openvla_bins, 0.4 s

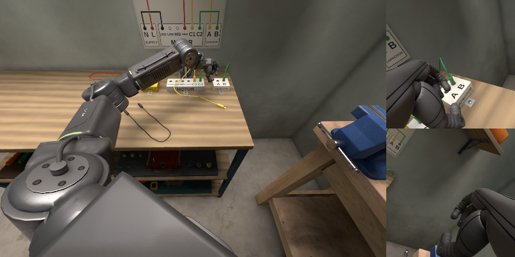R 348 -94 217, 12 31 94, 27 -92 27, 13, tips 14 21 90, 14 58 91, 5 37 62, -8 34 55, -18 33 50. L 98 -228 631, 38 59 71, -49 78 -38, 13, tips 14 -21 91, 14 -57 92, 6 -37 62, -9 -33 55, -18 -33 50. Base. Head 32 50. Camera 450, 0 -64 -77

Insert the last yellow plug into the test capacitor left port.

128 128 128 128 128 128 42 128 128 128 128 128 128 128 128 128 128 128 128 128 128 128 132 145 118 107 129 137 43 128 128 128 128 128 128 128 128 128 128 128 128 128 128 128 128 128 128 128 128
